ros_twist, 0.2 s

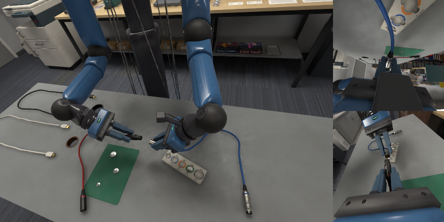R 472 -158 107, 39 77 -51, 87 -49 -8, 18. L 524 -67 93, -29 -68 -67, 88 -47 10, 18. Base. Camera 814 -36 566, -66 5 -75, 23 96 -14

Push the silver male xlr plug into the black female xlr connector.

right_twist: {linear: {x: 0.020, y: -0.004, z: -0.002}, angular: {x: 0.30, y: 0.61, z: 0.11}}
right_gripper: {position: 0.000}
left_twist: {linear: {x: -0.001, y: -0.007, z: 0.007}, angular: {x: -0.24, y: -0.97, z: 0.31}}
left_gripper: {position: 0.000}
cmd_vel: {linear: {x: 0.000, y: 0.000}, angular: {z: 0.00}}
